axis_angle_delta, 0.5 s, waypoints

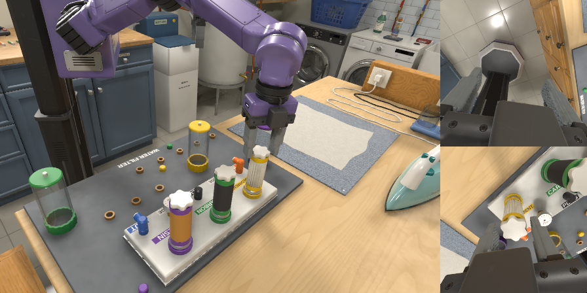R 468 -655 171, 0 0 -100, -100 -5 0, 51. L 417 -75 247, 0 0 -100, 0 -100 0, 94. Base. Camera 244 -1114 509, 23 79 -56, 97 -22 8

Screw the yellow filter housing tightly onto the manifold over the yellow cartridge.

right position: -1.9 2.8 2.7; rotation: 0.00 0.00 1.00 15.0; gripper: 7.2
left position: 0.0 0.0 0.0
